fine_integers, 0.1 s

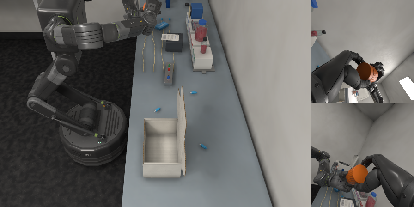R 456 -21 396, 0 82 -57, 23 56 80, 58, tips 14 9 124, 24 82 125, 6 81 125, -10 40 66, -22 40 59. L 455 24 365, -1 -82 57, -100 3 4, 55, tips 15 -9 124, 24 -78 125, 6 -78 125, -10 -42 56, -22 -42 51. Base. Camera 476 -1303 1018, 1 69 -72, 100 0 0
45554,-2071,39571,-3070,-26787,-13933,5804,1428,880,12443,2387,8247,12538,607,8120,12482,-981,3991,6586,-2176,3958,5898,45541,2411,36458,7606,-7300,13874,5451,1527,-885,12414,2358,-7824,12525,618,-7848,12519,-1048,-4246,5605,-2197,-4178,5094,0,0,0

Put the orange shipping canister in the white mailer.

45563,-2149,39631,-9002,-23616,-12328,4011,1681,3188,12140,2287,7433,12444,607,7173,12278,-981,4038,6341,-2079,3957,5600,45538,2374,36536,6316,-9100,17555,3955,1707,-3294,12108,2302,-6650,12397,629,-6620,12207,-1023,-4234,5615,-2141,-4132,5122,-1,-4,0
